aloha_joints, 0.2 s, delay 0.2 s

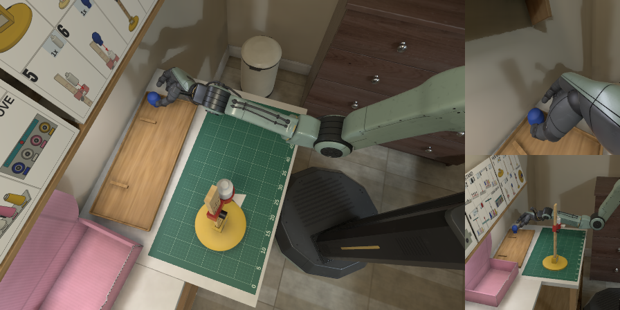R joints -53 22 81 -27 -47 96, 571 574 73, 22 76 -61, 96 -28 0, 36, tips 19 18 148, 19 94 150, 8 53 89, -14 49 80. Torso joints 605. Base. Camera 10 513 810, 33 -11 -94, -35 -94 -1
[-0.924, 0.387, 1.410, -0.479, -0.825, 1.677, 0.32, 0.019, 0.018, 0.148, 0.019, 0.094, 0.150, 0.008, 0.053, 0.089, -0.014, 0.049, 0.080, 0.605, 0.000, 0.000, 0.000]

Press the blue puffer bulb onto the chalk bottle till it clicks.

[-0.941, 0.440, 1.262, -0.552, -0.753, 1.774, 0.22, 0.020, 0.027, 0.148, 0.020, 0.086, 0.150, 0.008, 0.053, 0.087, -0.014, 0.049, 0.078, 0.605, 0.000, 0.000, 0.000]
